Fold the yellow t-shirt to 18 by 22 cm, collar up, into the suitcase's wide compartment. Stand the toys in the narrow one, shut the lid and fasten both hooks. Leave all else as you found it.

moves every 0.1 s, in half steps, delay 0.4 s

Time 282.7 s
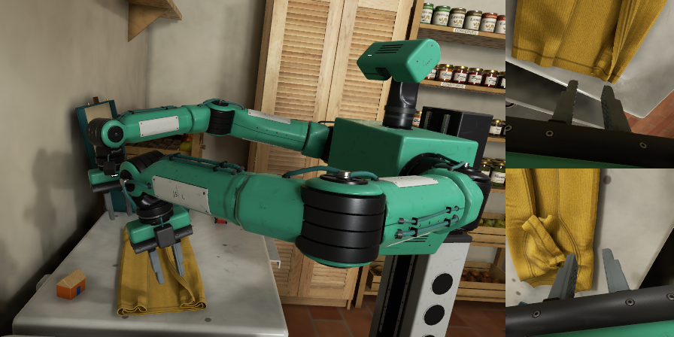C514 R428596472517598505414517451032e479533542 L473601414525597507584475548030e535538355

R520500453495466504500 L519500507493468508500
R520500449495464504500e506498460 L519500507493468508500
R521502446494464507500e503502459 L517500508495468509503
R519500447494464507500e504506461 L517502508495466509500
R521502446494464505500e505506458 L517502508493464508500
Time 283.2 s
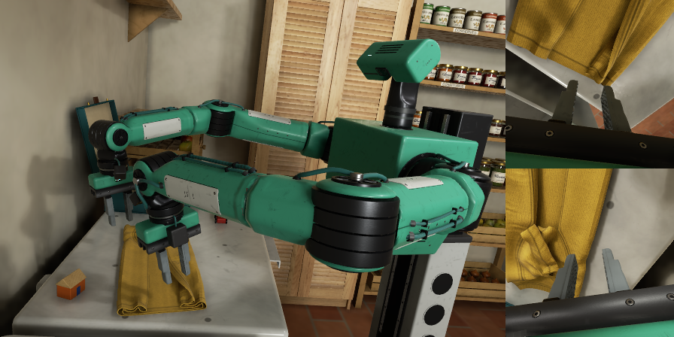C514 R432597463513599505426513434032e480533537 L476602415519598507574481565030e537538352

R521502446494464505500 L515502508493466508500
R522502448496464506503 L513502509493466508500e506490495
R521504446496464506500 L512502507493466508500e502490499
R523506445494464505500 L512504507494466507500e502494499
R522506448495466504500 L512506507494466507500
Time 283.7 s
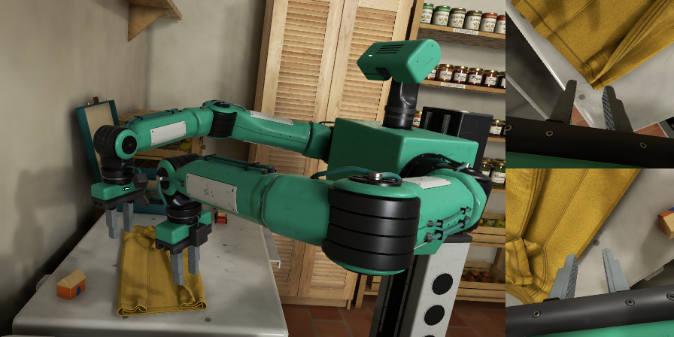C514 R437598448506600504453506412032e481533528 L480602417509599505550491586033e541536349

R523506445497466504500 L512506507496464506503
R525512444496466502500 L513508509497464504500
R525520444498466501500 L511512510498464501500
R525528449500468500500 L510516511500464500500
R523530450500470500503e524526442 L509520509502466499500
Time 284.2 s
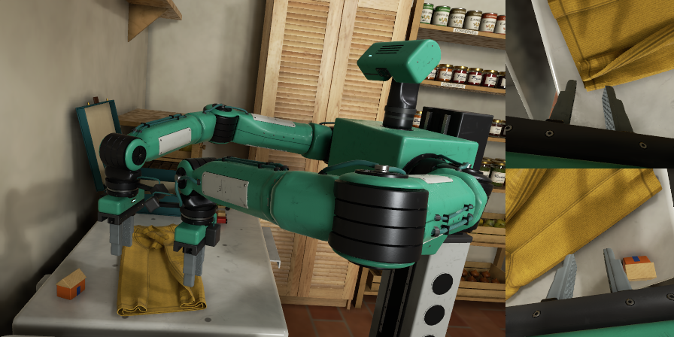C514 R443599431500600501489501401035e483535515 L483604419500600501515499599036e543534348

R521528455498472501500e521524446 L509520509500468500500
R520526462498476501500e521522455 L509516509500472500500
R514520474500484500500 L506510508500482500500
R510510484501490502500 L503506505500490500500
R506502493 L502502504
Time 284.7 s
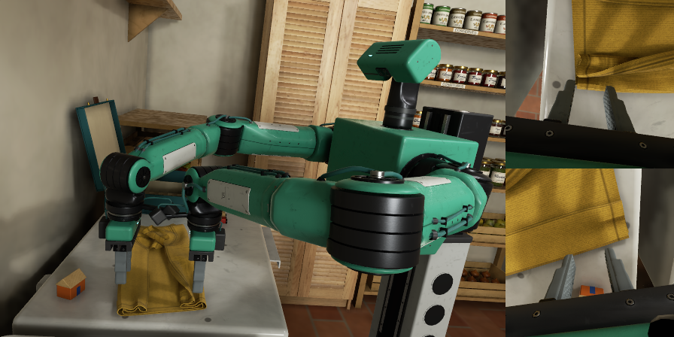C514 R449606417500600500517500401038e487540503 L486609420500600500485500599036e542535348

L502500504500498500500
R502498504
hold
hold
L503496501
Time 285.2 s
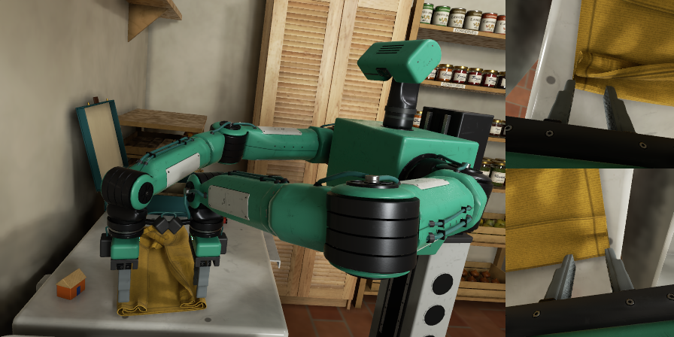C514 R451610411499600501528501404038e491543495 L486611421500600500472500596036e542537349

R502498504
R500498504
hold
hold
hold
R504502505 L502504508
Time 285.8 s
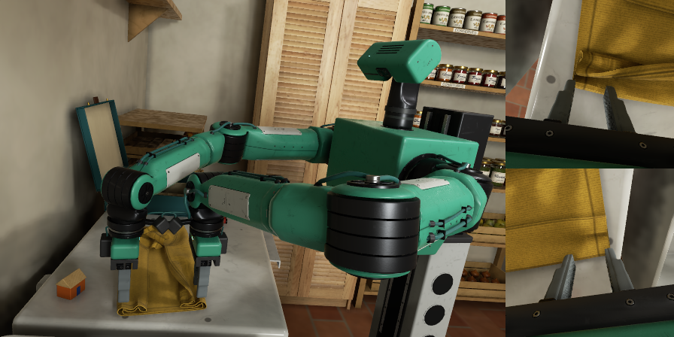C514 R451610411499600500528501404038e491543495 L487611421500600500472500596036e542537348

R505508506499500498500 L501510511e491500509
R503514507 L500516509
R503518505 L499520507
R504518503 L500520504
R504514503 L501516502
R504508503498498501497
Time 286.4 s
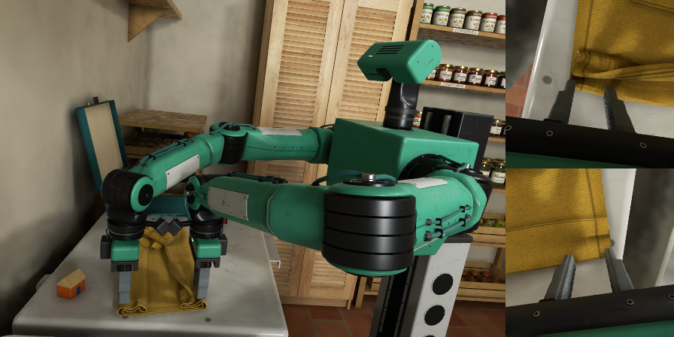C514 R452612412500600500528500404038e491544496 L486613422500600500472500596036e541537349

R502502504498498501496
R502498504500500500500
R502496504500502500503
hold
hold
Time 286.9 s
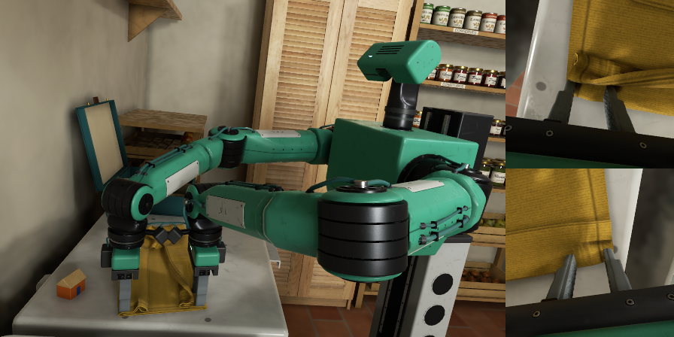C514 R452616412500600500528500404034e490547497 L486617423500600500472500596036e540539350

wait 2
R503498501
L502500504
L502502504
R502498504
L501498502
hold
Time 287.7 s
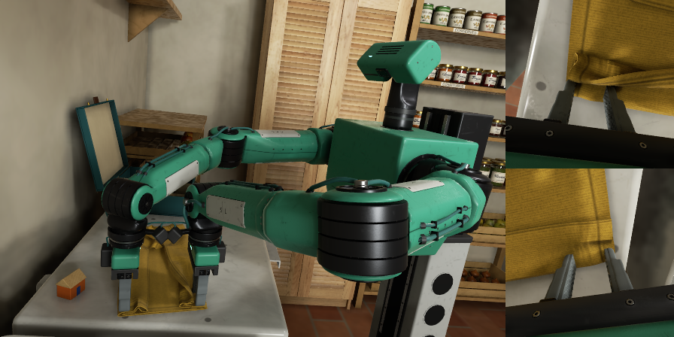C514 R452616412500600500528500404037e490547496 L486617423500600500472500596036e540539350

hold
R502500504 L501500502
R502502504 L501502502
R502504504 L502502504
R504504503 L502502504
R503504501 L501502502
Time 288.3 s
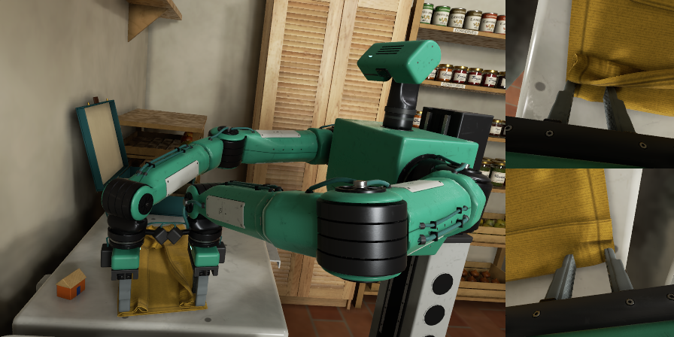C514 R452616412500600500528500404037e490547497 L486618423500600500472500596036e540539350

R501506502 L501502502
hold
R502504504 L501504502
hold
hold
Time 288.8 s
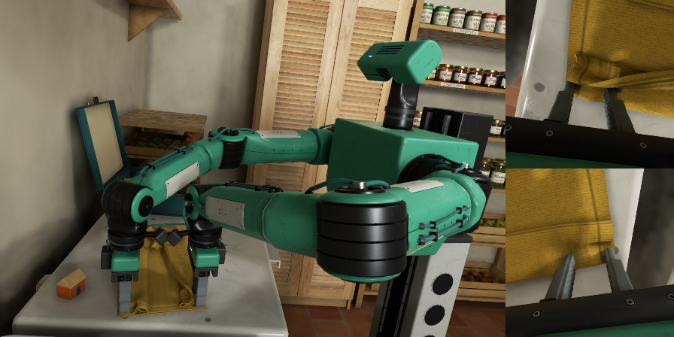C514 R452617412500600500528500404037e490548496 L486618423500600500472500596036e539540350

R500504504 L500504504
R501504506500500500493 L501504506500500500493
R500504509 L499504507
R499504512500500500490 L500504509500502500490
L500504509
R500504509502500499494 L500504509500500500492
R500504509 L500502509
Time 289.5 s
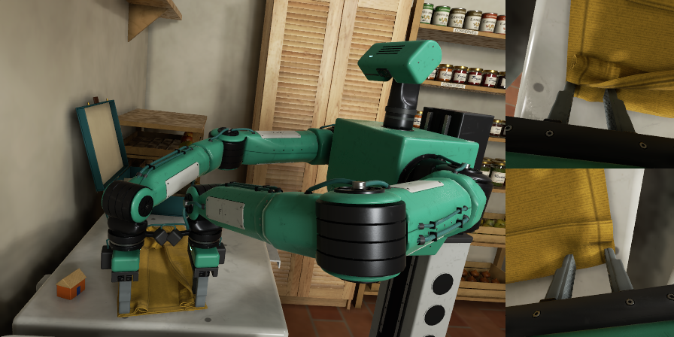C514 R452617412500600499528499404033e490548497 L486618423500600500472500596035e539540351

R500504509500500500494 L502504508502500499494
R499504512 L500504509
R498504510501500502495 L500504509499500498496
R498504510 L500504509
R500504509 L501504506500500500500
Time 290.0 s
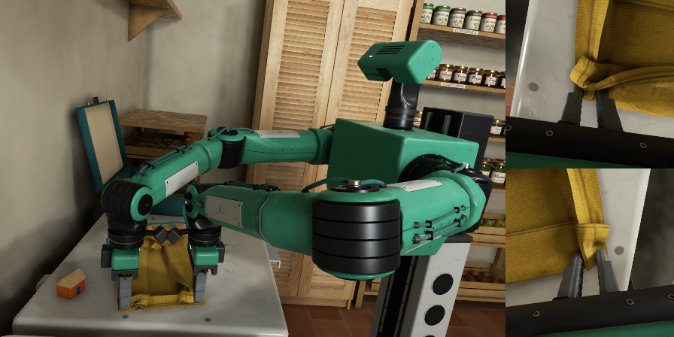C514 R451617414501600500528499404018e490548498 L485618425499600500472500596017e538540352

hold
hold
L502504504
hold
hold
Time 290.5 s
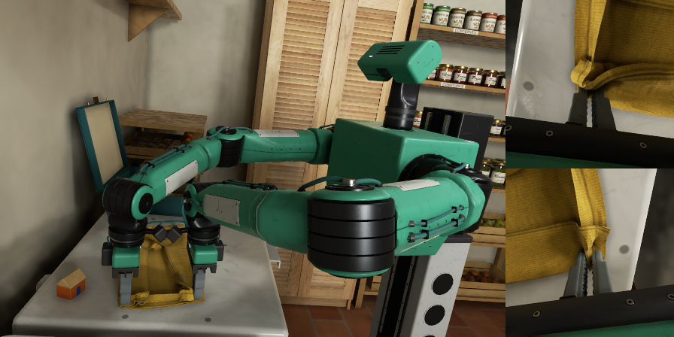C514 R451617415500600499528499404007e489548500 L485618426500600500472500596007e537540353

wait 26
L502506504
hold
L502504504
R500506504
hold
R500504504
hold
hold
hold
hold
hold
hold
hold
hold
hold
hold
hold
hold
hold
hold
hold
hold
hold
R501500506 L501500506
R498496510 L500496509
R496486515 L500488513
R498476519 L500478518
R497468526 L498468523
R496462529 L495462527
R493456532 L493458532499500503500
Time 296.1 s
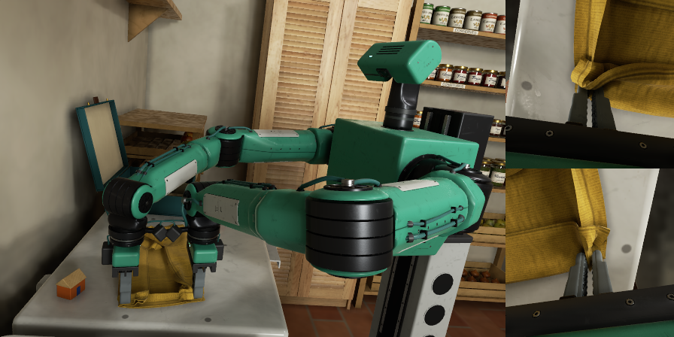C514 R450617416500600500528500404007e488547501 L485618427500600500472500596007e536540353

R492454535e491470528 L492454535
R492452539 L491452537499500503500
R491448542 L491450542500500504500
R490450544 L492452544498500505500e481468531
R490450544 L489452543498500505500
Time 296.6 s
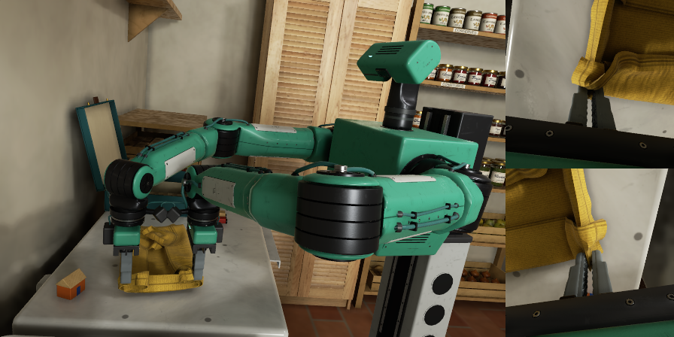C514 R449608422500600500528500404007e485542508 L483609433499600500472500596007e533536357

R490452544 L490452544499500507500
R490454544 L490454544497500508500
R489460547 L489460547497500508500
R487464552e496482539 L488464550499500507500
R486468555e497482541 L487470552498500505500
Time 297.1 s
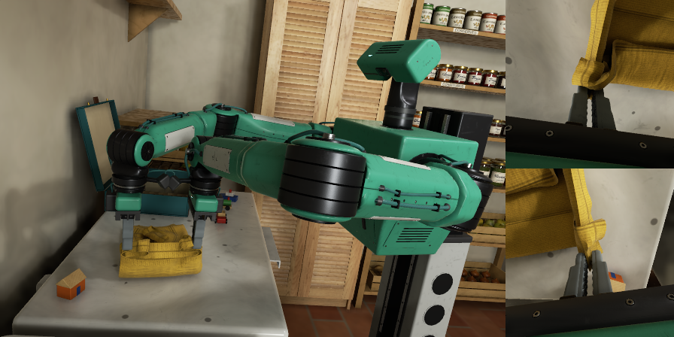C514 R445595433500600500528500404007e482533520 L480596444495600499472500596007e528528365

R487472557e497486541 L486472555498500505500
R486476560 L487476557499500507500
R485482562 L487482557499500507500
R486490560 L486490555499500507500
R486500560 L485500558498500505500e480496556
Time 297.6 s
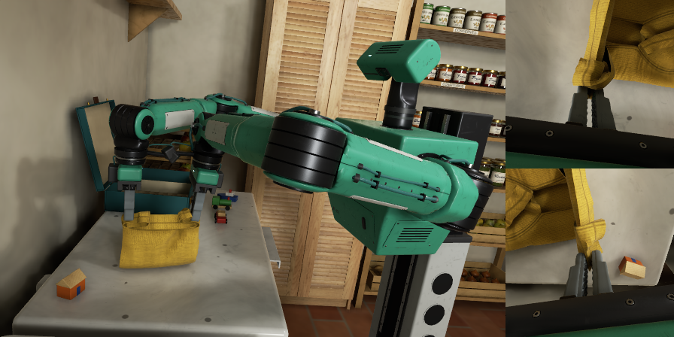C514 R441584447500600500528500404007e481527532 L476586457489599497472500596007e523522376

R486510560 L485510558500500504500e480500560
R484518560 L486518560500500504500
R485524558e500514538 L486524555500500504500
R487526552e501514535 L485528553500500504500
R489532547e501518530 L487532548
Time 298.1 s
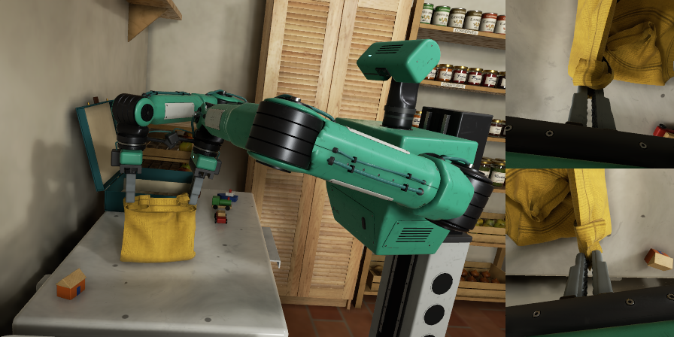C514 R437581464500600500528500404007e480526547 L471582473483598495472500596007e517519391

R490538544e503520530 L490536544
R490542540 L490542540
R491546537 L491548537
R493548532 L493548532
R494548529 L494548529
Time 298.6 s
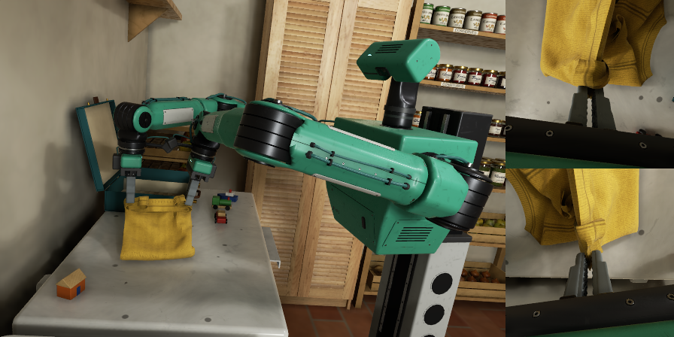C514 R432588479500600500528500404007e481530559 L467590489480598494472500596007e512523407

R496544524 L496544524
R497538521 L497540521e496526529
R499534516 L499532516e497518526
R499528512 L498526510
R501518506 L501516506
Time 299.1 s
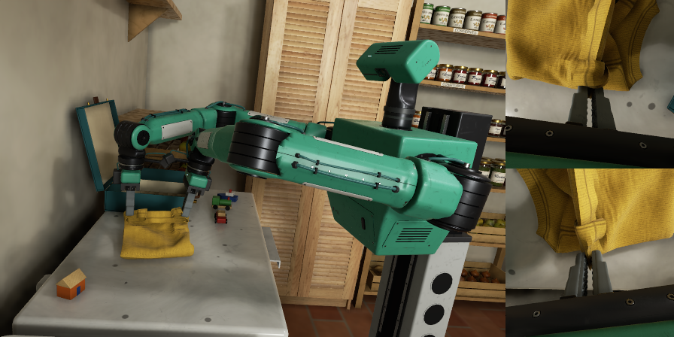C514 R429603490500600500528500404007e482538567 L464604500480598494472500596007e509533419

R501510502 L502510504
R503502501
hold
hold
hold
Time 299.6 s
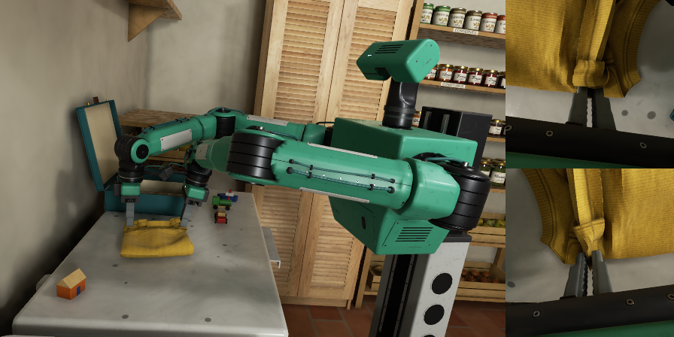C514 R428611494500600500528500404007e482541569 L463612504480598494472500596007e509537423

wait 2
R502496495 L503498496
L502498495
R503498496 L503498496
L504498498
hold
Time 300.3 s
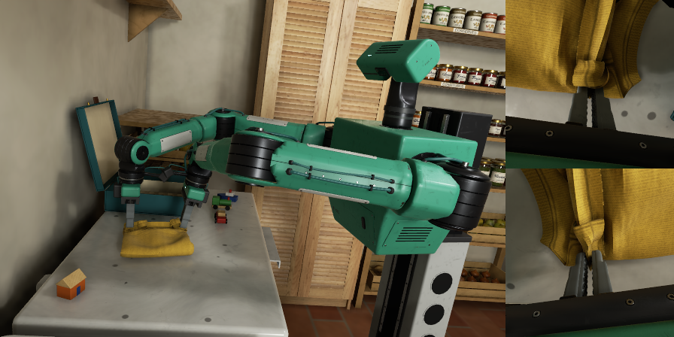C514 R428611494500600500528500404007e482541569 L463613504480598494472500596007e509537423

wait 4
R503496501500498500503 L503496501500500500504
R502494504500498500518 L502496504500500500519
R503494505 L500494504
R503494505501500502511 L500494504500500500510
R502494504 L500494504
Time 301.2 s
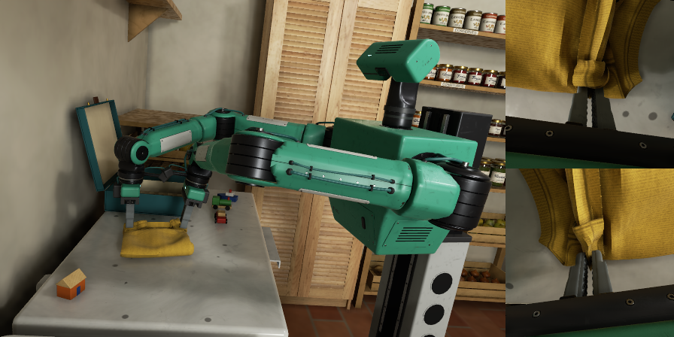C514 R428611494500600500528500404007e482541569 L463613504480598494472500596007e509537423

R502494504502500499500 L502494504
hold
hold
hold
R502486504 L502488504
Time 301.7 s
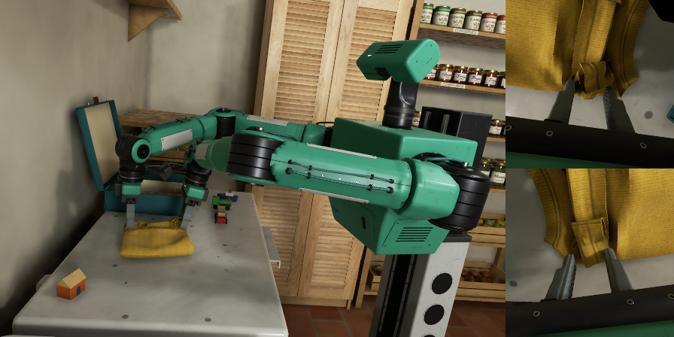C514 R428610495500600500529500404036e482541570 L462612505480598494472500596036e509537424

R502472508e501486502 L502474508
R502458508498502501500e501478502 L500460509
R502452504 L500452504
R506460493 L503458492
R509472476 L507472477
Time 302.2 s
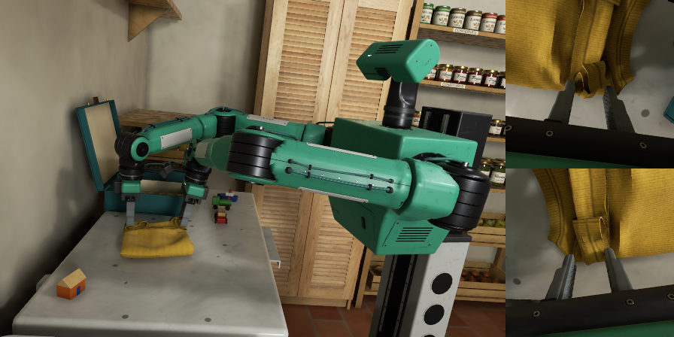C514 R427608496500600501529500404036e482540570 L462610506480598494472500596036e509536425

R514480454 L512482455499500498500e502484462
R519484436 L518484434
R523488427 L521488426501500497500
R523494427500500500503e489498443 L521494426501500497503
R522500434e490500445 L519500432
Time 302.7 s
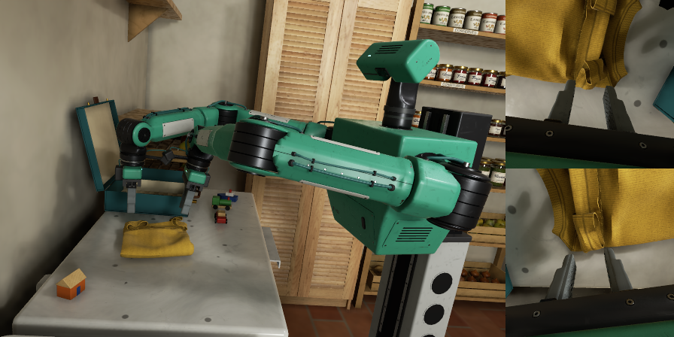C514 R428599494500600500528500404036e483535570 L463600504480598494472500596036e510532423

R519504441501500502503e494502450 L516504440499500498504
R518512443 L516512444
R518518443 L515518442e511508448
R517522448 L514522445502498499500e512508450
R516524453500500500504 L515524451501498497503e511514457
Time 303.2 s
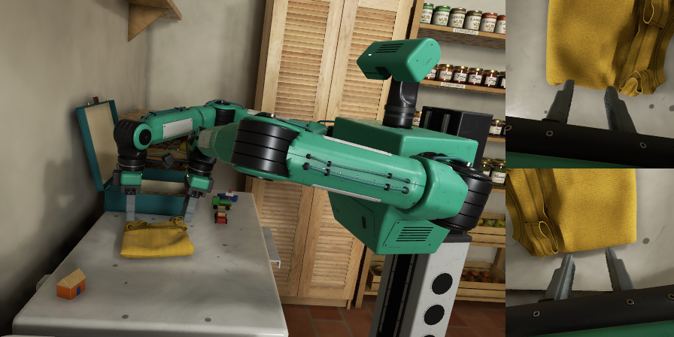C514 R434598475500600500528500404042e480534557 L467599485482598495472500596043e512528404

R513520465 L511520466e508514470
R508514479 L506514480e505508482
R505506491 L505506491
L504500498
hold
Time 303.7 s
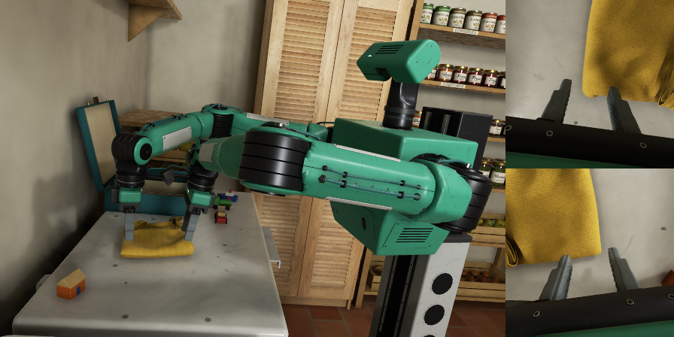C514 R438604461500600501528500404046e479536545 L471605470484598495472500596046e515530390

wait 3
R503498501
L503498501
R503498501
hold
hold
R502506504 L497506504
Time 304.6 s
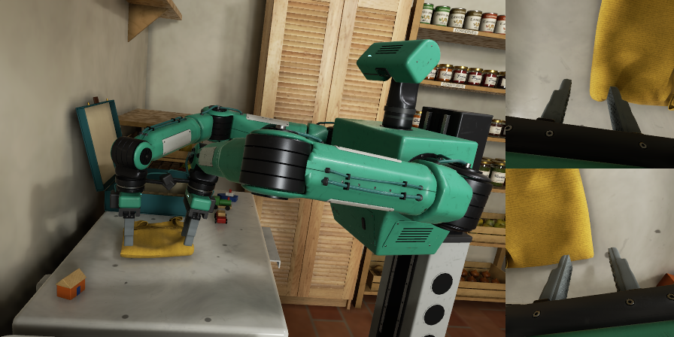C514 R438605459500600500528500404046e479538542 L471606468484599494472501596046e516530388

R503514505 L494514507501502502500
R503520505 L495520509
R502522504 L496522506
R501524502498500501500 L497524504502500499500
R503526501 L500524500
R502522499 L502522499
R502516499 L502516499
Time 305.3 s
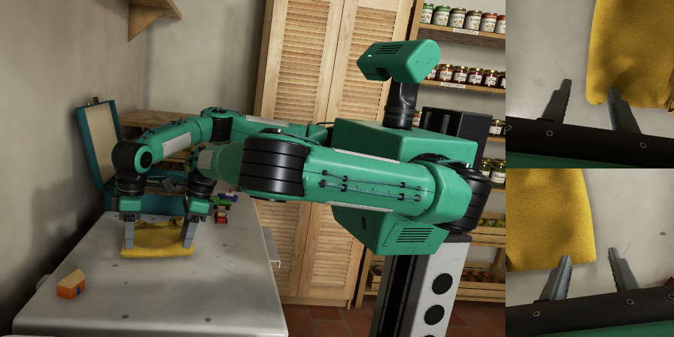C514 R438609460500600500528500404046e479540543 L470610470483598495473500596046e515533390

R503508501 L504508498
hold
hold
hold
hold
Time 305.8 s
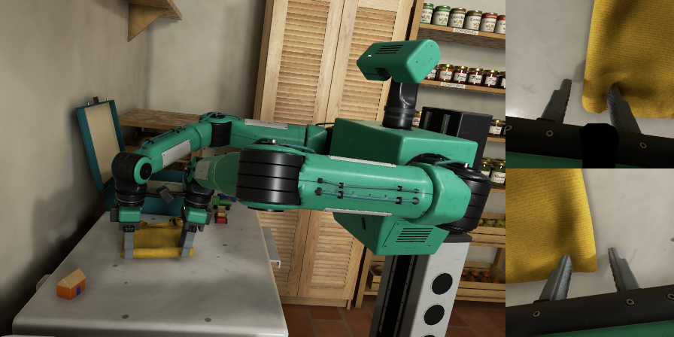C514 R438615460500600499528500404046e479543543 L469616470484599496473500596046e514537390

R502500499
R502502499 L501502502
R502504499
R502504499 L502502499
hold
R503502501 L502502499
hold
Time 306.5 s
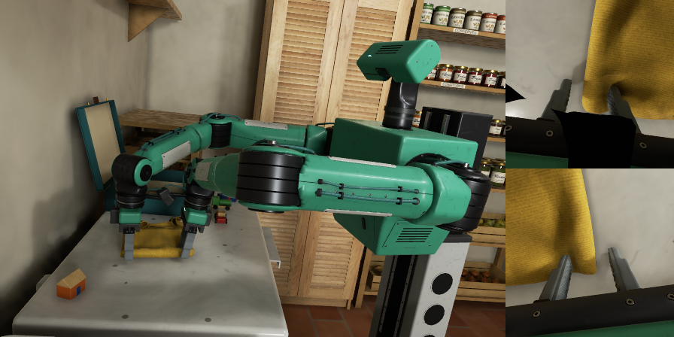C514 R438616460500600499528500404046e479544543 L469616470483599496473499596046e514537390

R502504499 L500504500
hold
L502502499
hold
R502504504 L501504502
R501504506500500500493 L500504504498500501494
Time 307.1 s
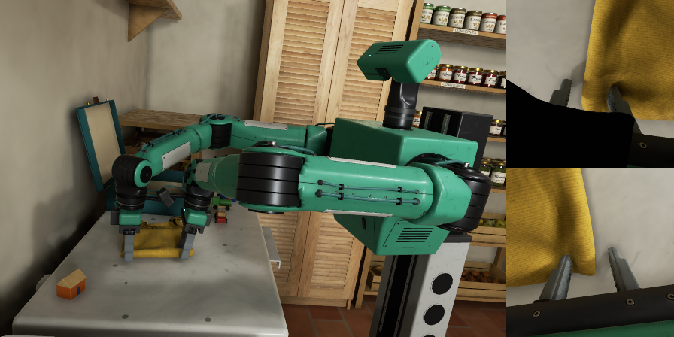C514 R438616460500600500528500404046e479544543 L469617470483599496473499596046e514538390

R501504506 L498502505
R500504504499500498493 L498504505500500500493
R501504506 L500504504
R501504506500500500494 L500502504500500500491
R499504507 L500502504
R501504506498500501492 L500504504497500499494
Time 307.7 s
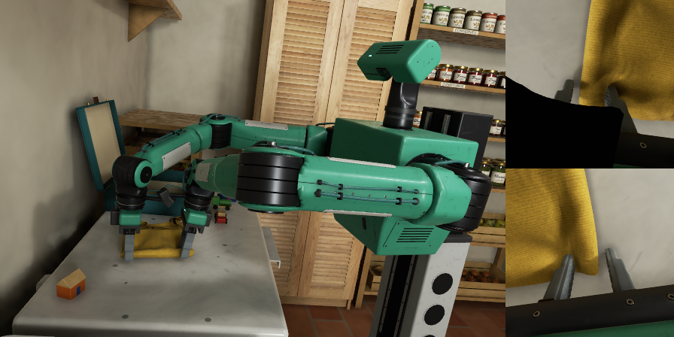C514 R438617461499600500528500404039e479544544 L469617471483598496473499596040e514538391

R501504506 L500504504
R499504507500500500492 L501504506500500500493
R499504507 L501504506
R501504506500500500496 L500504504500500500495
R499504507 L500504504
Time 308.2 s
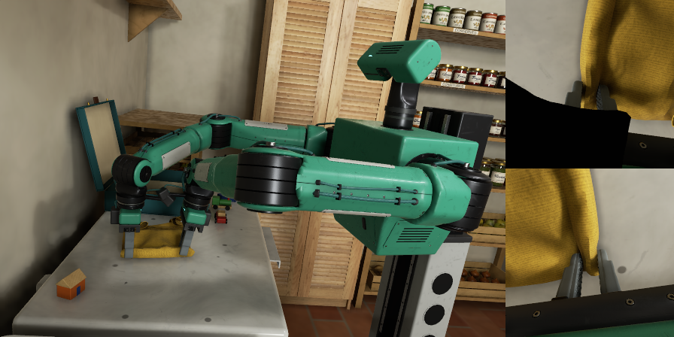C514 R438616462500600500528500404019e479544545 L469617472483598496473499596019e514538392

R499504507 L500504504
L500504504
hold
R501506502
hold
